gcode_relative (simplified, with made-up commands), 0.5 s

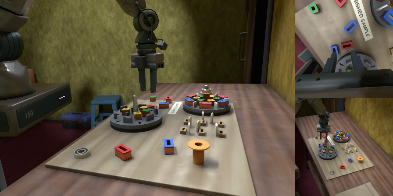R 506 107 893, -1 0 -100, 83 -55 -1, 35. Camera 579 -613 1042, -10 96 -25, 99 9 -5

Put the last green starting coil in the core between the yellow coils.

G91 G1 X4.0 Y97.6 Z-25.6 A0.0 B-0.1 C9.2 S34.8
